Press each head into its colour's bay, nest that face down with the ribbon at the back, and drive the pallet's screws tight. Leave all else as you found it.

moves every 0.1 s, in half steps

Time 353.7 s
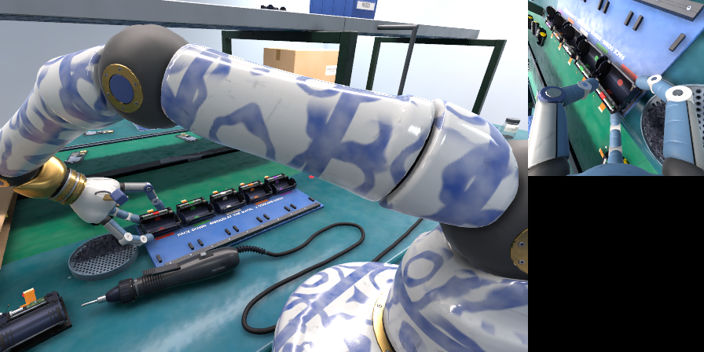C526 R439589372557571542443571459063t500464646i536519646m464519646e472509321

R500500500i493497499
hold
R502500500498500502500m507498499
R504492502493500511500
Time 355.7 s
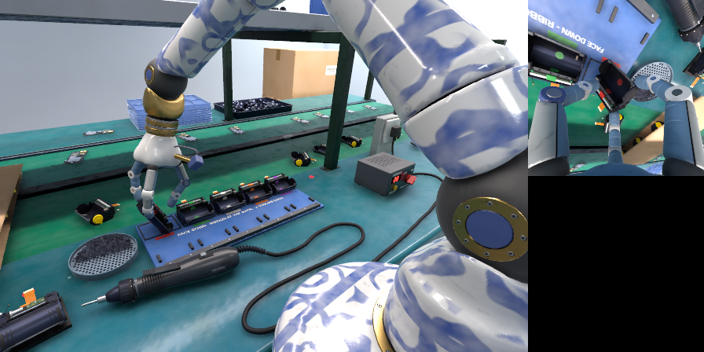C526 R444578373480596481421473446062t500464646i536518646m464518646e514473349

R525500490474500528500
R527504488474500528500
R527506486474502528500
R529510484474502528500
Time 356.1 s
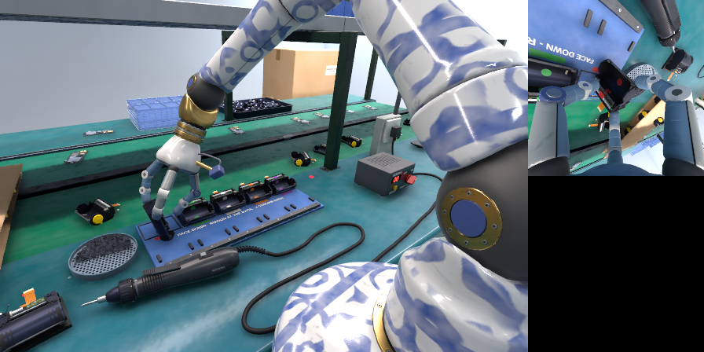C526 R449578370461585465428448454062t500464646i536518646m464518646e528475358

R531512484474502528500
R531514482474500528500
R531516482474500528500e569548543
R527514484478502524500e561548536
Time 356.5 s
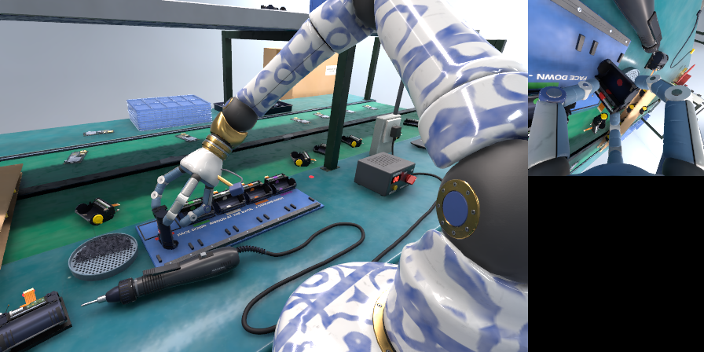C526 R454580366445569452440428465061t500464646i536518646m464519646e543483368

R523512484481502519500e554546528
R517508489487500515500e538538521
R509506491491500511500
hold
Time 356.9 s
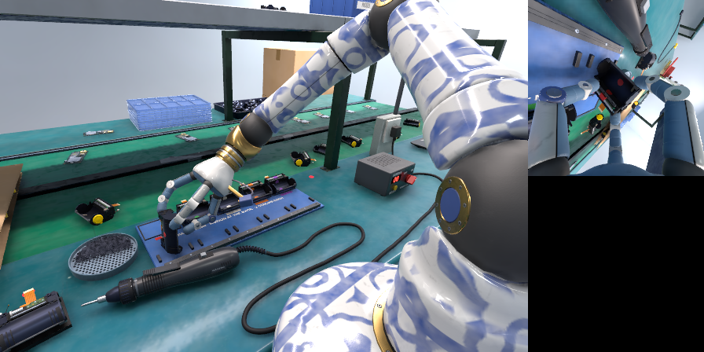C526 R457581364438558447448420472060t500464646i535517646m465519646e551490372

hold
hold
hold
hold
R498502498500506504500
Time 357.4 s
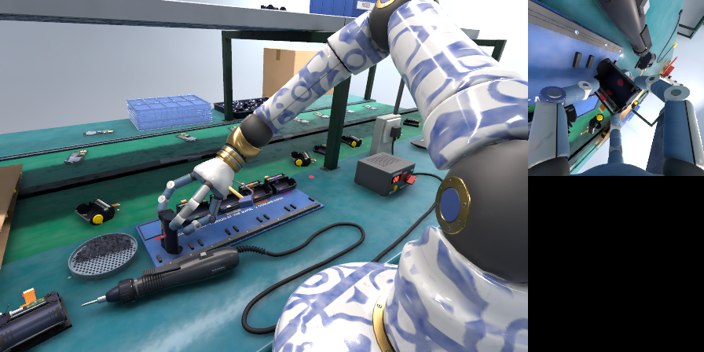C526 R457581364438558447448419472060t500464646i535517646m465519646e552491372

R496504494499512510500
R495504492499512510500t500504500i492498499m508496499
R496502496499510508500t500499501i501501501m499501501
Rt500498501
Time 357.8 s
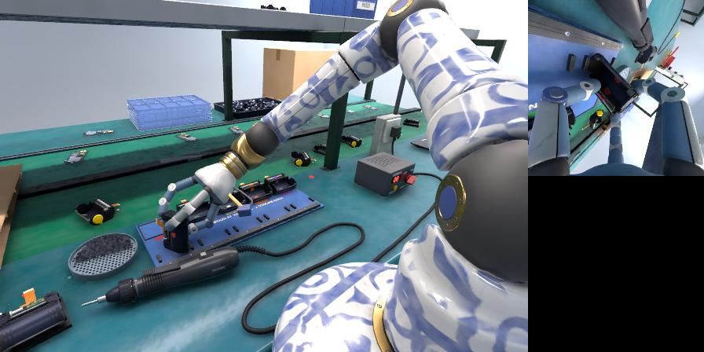C526 R456582363430554452451416477052t500465646i529517646m471516646e557494374

R500500500500502502500i504502501
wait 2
Rt500497500i503501500m498502500
Rt500492500i507504500m493505500
Rt500489500i509506500m490506500
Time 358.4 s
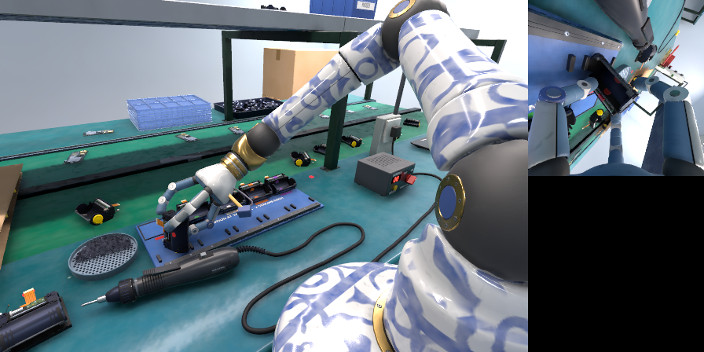C526 R456582363430553452451416477062t500461647i534519647m467519646e558495374

hold
hold
Ri502501500m498501500
hold
hold
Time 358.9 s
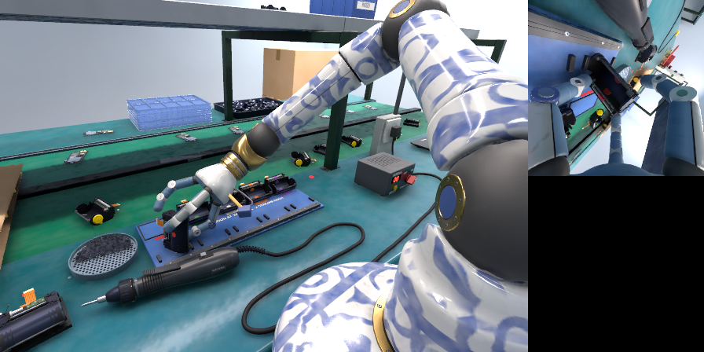C526 R456582363430553452451416477080t500452647i541524647m459524646e558495374

R511490507t500497500i503501500m497502500
R519480515502502498500
R517464511507510485500
R504452502514518471500
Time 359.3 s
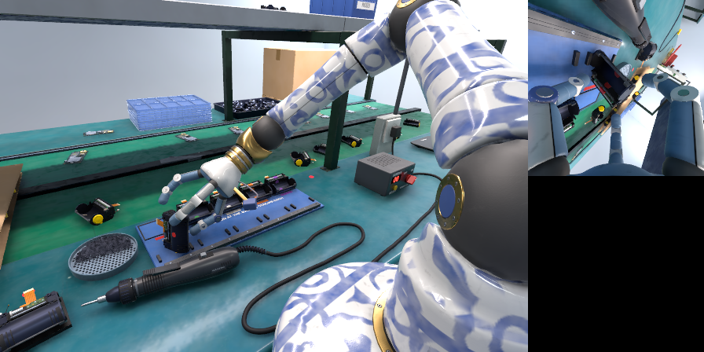C526 R459578365431557456447418477085t500450647i543525647m456525646e559488371

R491448493519524463500i501501500
R485452489519526461500
R481458487519526459500
R481464487521526458500
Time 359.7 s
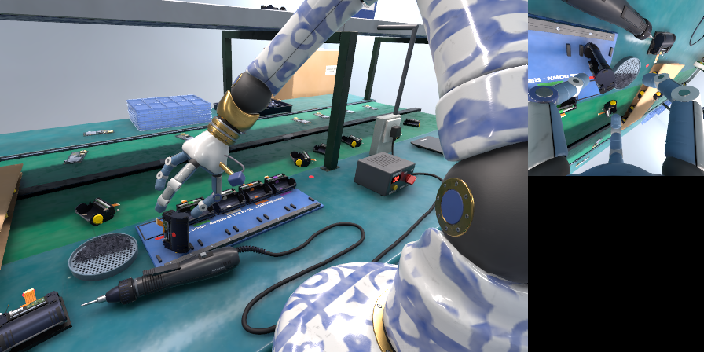C526 R457570364445580476423440479086t500449647i544525647m456526646e544464351

R479470487521526458500
R481476487521526460500
R481484487521526458500
R481490487521528458500
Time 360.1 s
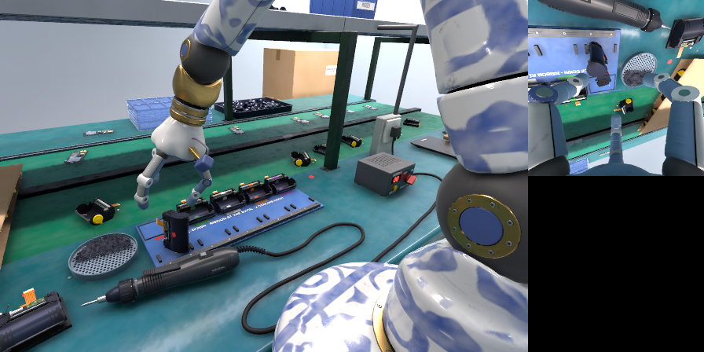C526 R454565361468595498406468488086t500449647i544526647m456526646e527454329

R479498489521528458500
R481504489521528456500
R481508489523526456500
R481512489523526456500
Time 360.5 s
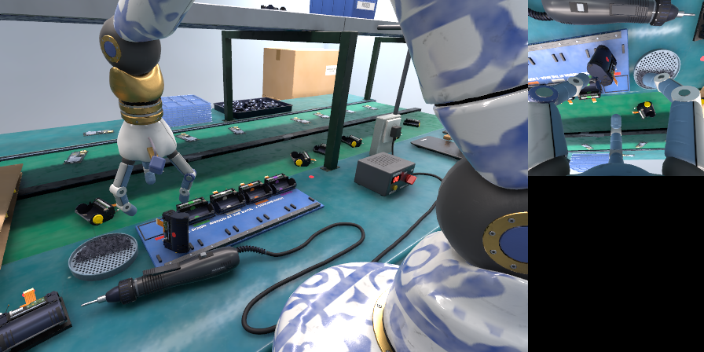C526 R451565360498599515400497505086t500449647i544526647m456526646e512457319

R481518491523528456500
R481524491523528456500
R481530489521526458500
R483532489519526461500
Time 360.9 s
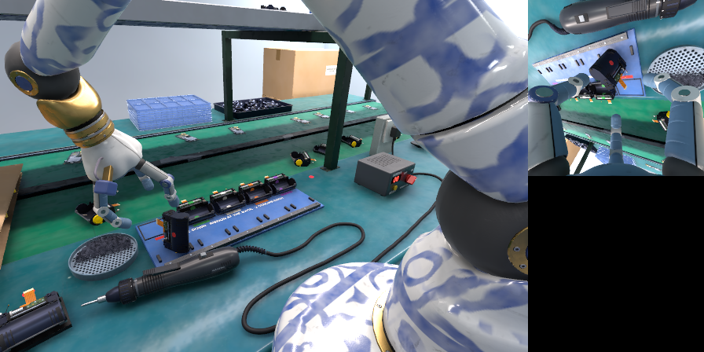C526 R448570358532591527407525526086t500449647i544526647m456526646e493470315

R485530491518522465500
R487526493516518471500
R494518494511514479500
R496512496507508485500
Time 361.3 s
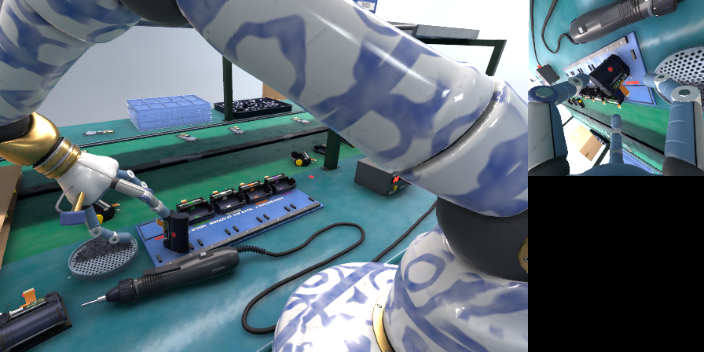C526 R446574356554578531419540542086t500449647i544526647m456526646e479486313

hold
R500502500
R500500500
hold
hold
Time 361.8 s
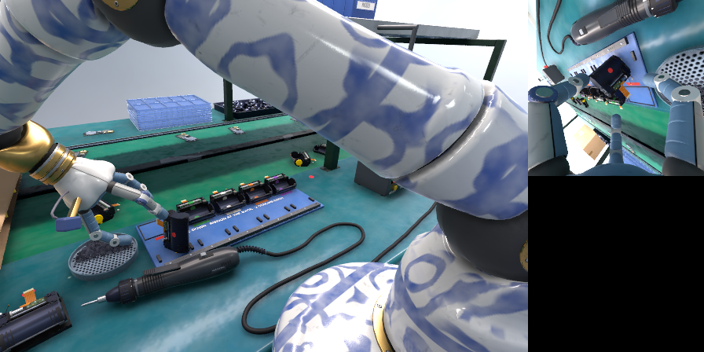C526 R446575356557576531420542543086t500449647i544526647m456526646e478489313

hold
R506486500500492500500
R512474499500484500500
R518480497500474502500
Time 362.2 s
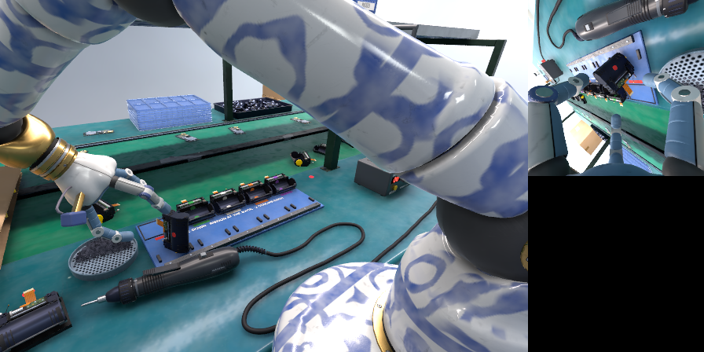C526 R447572356554576536417542537086t500449647i544526647m456526646e480485312

R522494496498468502500
R524502494498466500500
R522504494500466500500
R520508495500470500500
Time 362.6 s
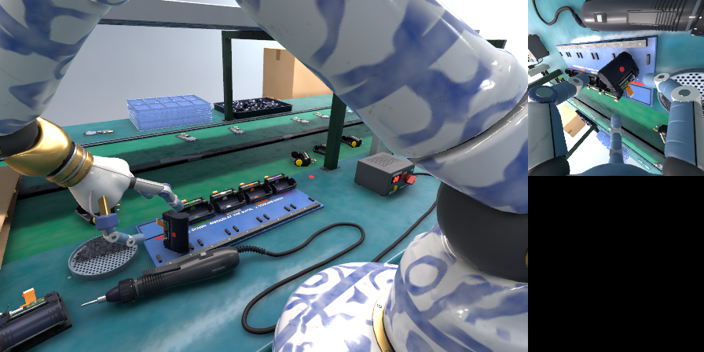C526 R451573356543577547410541515086t500449647i544526647m456526646e486475308

R516514497500476502500
R510520499500486502500
R504520500
R500514500
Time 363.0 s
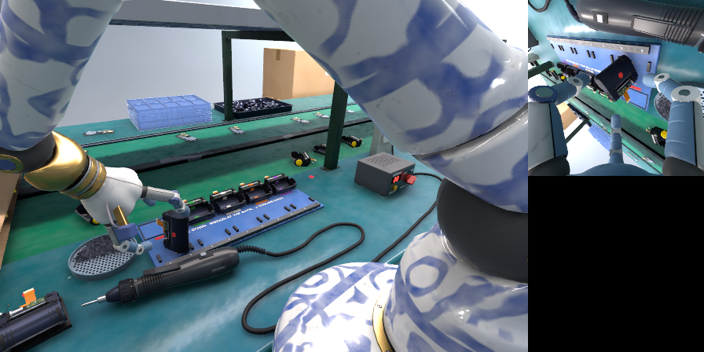C526 R453576356538577551409541507086t500449647i544526647m456526646e487473306

hold
hold
hold
hold
R507510508500498498500t500502500i498499500m502499500
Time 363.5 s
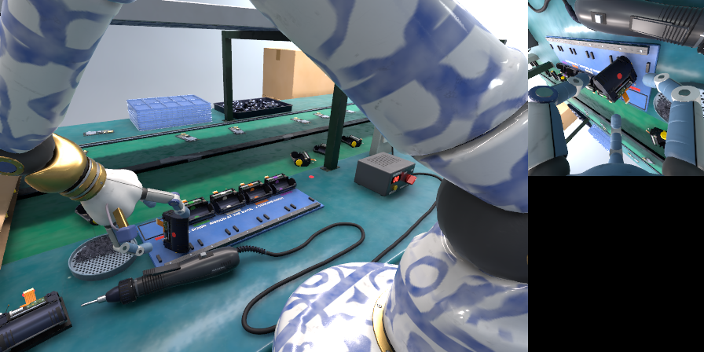C526 R453577356538577551409541507086t500449647i544526647m456526646e487474306

R515522513502498498500t500505500i493496500m507496500
R515522513t500501500i499499500m501499500
R509516509t500505500i494497500m506496500
Rt500499500i501501500m499500500
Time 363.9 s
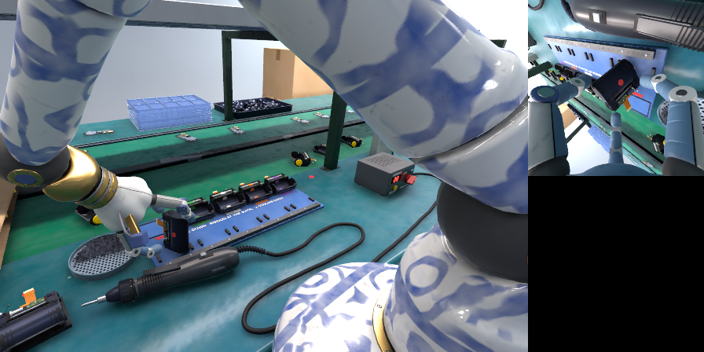C526 R456581358539576552409541507078t500452647i540523647m459524647e486475307

R502502502
Rt500498500
hold
Rt500503500i498498500m503499500
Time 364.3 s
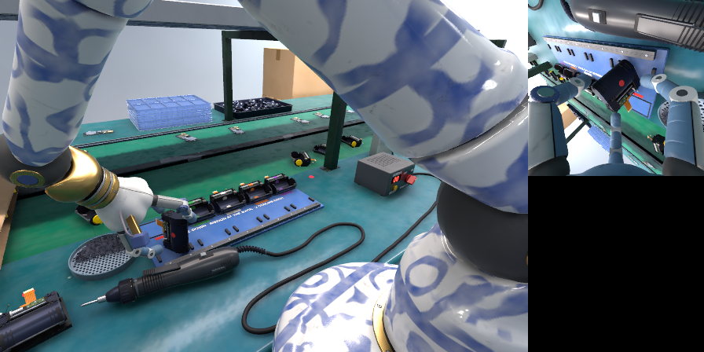C526 R456581358539576552409541507079t500452647i541524647m459523646e486475307

R500500502t500509500i492495500m507496500
Rt500501500i498499500m502499500
Rt500505499i493496499m507496499
R500500500t500506499i492495498m508495498
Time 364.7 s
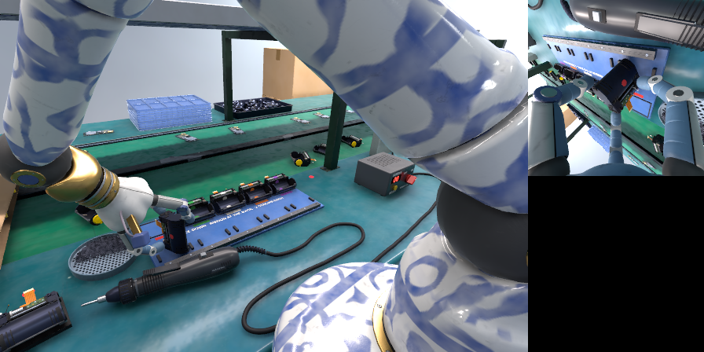C526 R456581358539576552409541507067t500457646i535520646m465521646e486475307

hold
Rt500500501i500500501m500500501
Rt500499500i501501501m499501501
Rt500503500i497499500m503498500
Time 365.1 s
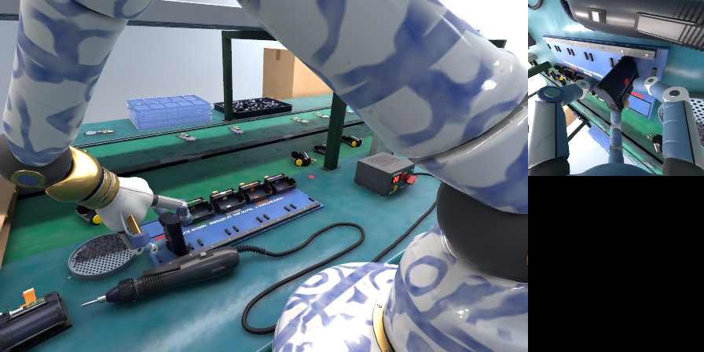C526 R456581358539576552409541507060t500460646i532518646m468519646e486475307

Rt500506499i493496499m507496499
hold
Rt500500501i503502501m498501501
Ri506503501
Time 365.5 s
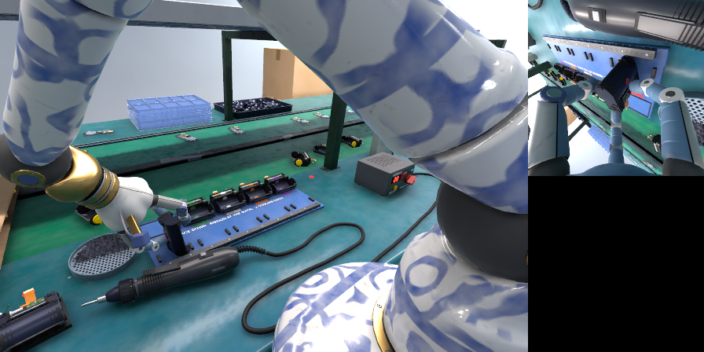C526 R456581358539576552409541507054t500463646i528516646m469518646e486475307

Rt500497501i507504501m495502501
Rt500492500i509505500m491504500
Rt500489500i511506500m490505500
Rm493504500
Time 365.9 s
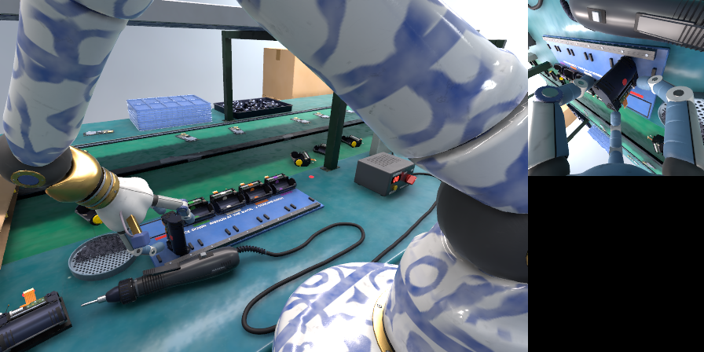C526 R456581358539576552409541507074t500454647i538522646m460522647e486475307

Ri505503500
hold
hold
hold
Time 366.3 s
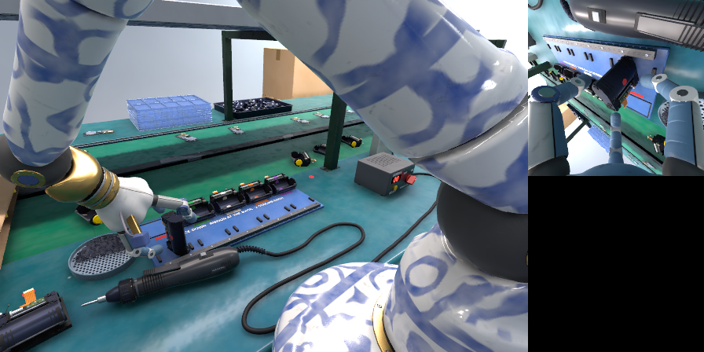C526 R456581358539576552409541507080t500452647i541524646m459523647e486475307

hold
hold
R495488492
R489476483
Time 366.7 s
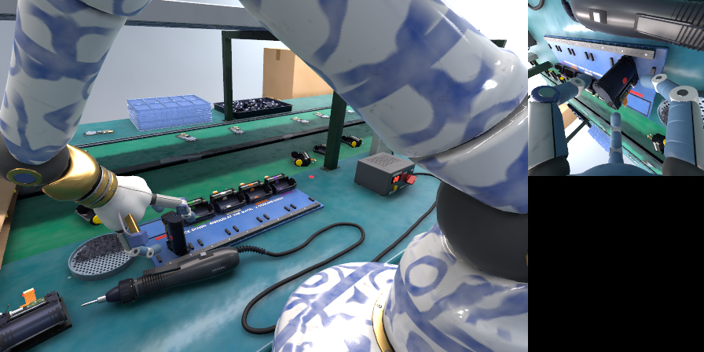C526 R455580357539576552409541507080t500452647i541524646m459523647e486475307

R487474483
R491482487
R496490494
hold
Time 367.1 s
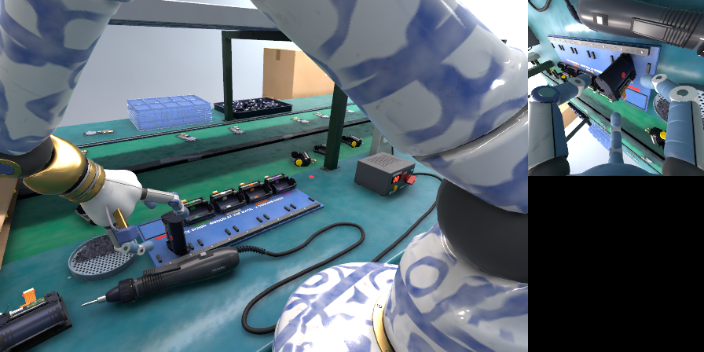C526 R453576355539576552409541507080t500452647i541524646m459524647e487473306

hold
hold
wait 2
R500506500504510496500
R498512500509518491500
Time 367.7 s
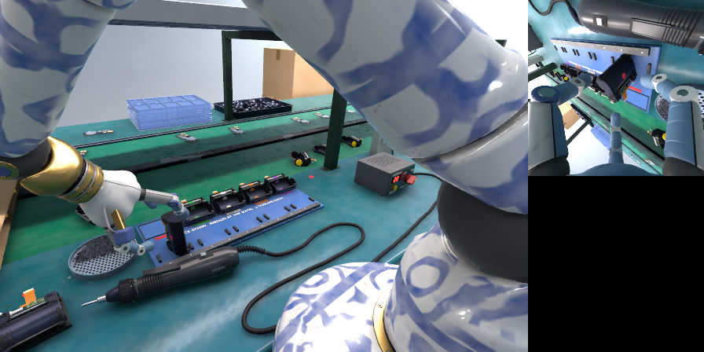C526 R453577355541575551410542510080t500452647i541524646m459524647e486475306

R496516500511522487500
R498514500511524485500
R500514502509520489500
R500514504507514491500
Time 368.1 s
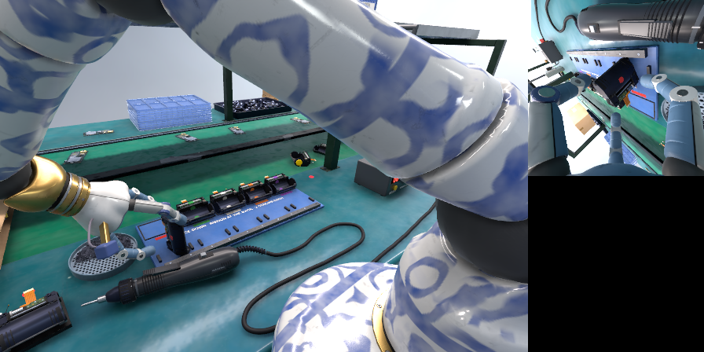C526 R453580355556567549417549528080t500452647i541524646m459524647e479485306

R506512506504508496500
R509512507502504498500
hold
R502502504
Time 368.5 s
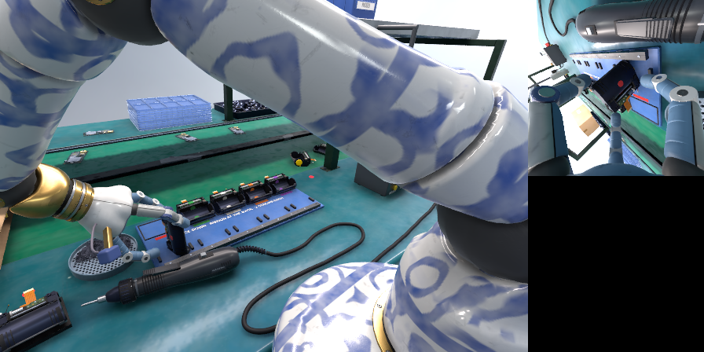C526 R455582356559565548419550531080t500452647i541524646m459524647e477488307

hold
hold
R502500500t500503500i498499500m503499500
Rt500508500i493496500m507496500
Rt500502499i498499500m502499499
